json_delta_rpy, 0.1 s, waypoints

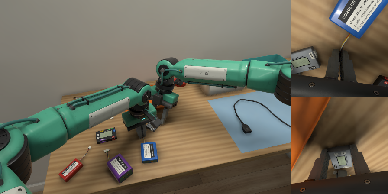R 702 41 17, -21 29 -93, -80 -60 0, 39. L 653 123 12, -1 0 -100, -17 98 0, 5. Camera 214 204 595, 72 -18 -67, -29 -95 -6

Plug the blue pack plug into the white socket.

{"right": {"position": {"x": 0.2, "y": 0.2, "z": 0.1}, "rotation": {"roll": 0.0, "pitch": 0.2, "yaw": -0.5}, "grip": 0.27}, "left": {"position": {"x": -0.4, "y": 0.5, "z": -0.1}, "rotation": {"roll": 0.1, "pitch": 0.0, "yaw": 0.0}, "grip": 0.00}}
